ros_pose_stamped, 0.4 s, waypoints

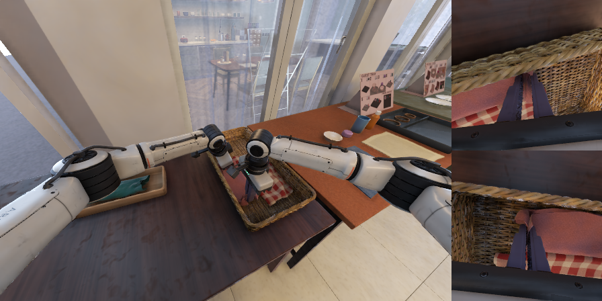R 477 -89 34, 2 1 -100, 92 39 3, 4. L 651 -8 33, 41 -19 -89, 85 42 31, 15. Base. Head 0 40. Camera 155 0 533, 77 0 -64, 0 -100 0
right_pose: {position: {x: 0.4766, y: -0.0890, z: 0.0336}, orientation: {x: 0.551, y: 0.834, z: 0.010, w: 0.008}}
right_gripper: {position: 0.0043}
left_pose: {position: {x: 0.6514, y: -0.0077, z: 0.0325}, orientation: {x: 0.538, y: 0.810, z: 0.037, w: 0.230}}
left_gripper: {position: 0.0151}
base: {forward: 0.0000, left: 0.0000, turn_left: 0.000}
head: {pan: -0.002, tilt: 0.699}

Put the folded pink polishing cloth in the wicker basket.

right_pose: {position: {x: 0.4701, y: -0.0918, z: 0.0289}, orientation: {x: 0.552, y: 0.834, z: 0.010, w: 0.008}}
right_gripper: {position: 0.0283}
left_pose: {position: {x: 0.6582, y: -0.0048, z: 0.0353}, orientation: {x: 0.537, y: 0.809, z: 0.038, w: 0.238}}
left_gripper: {position: 0.0281}
base: {forward: -0.0001, left: 0.0000, turn_left: 0.000}
head: {pan: -0.002, tilt: 0.696}
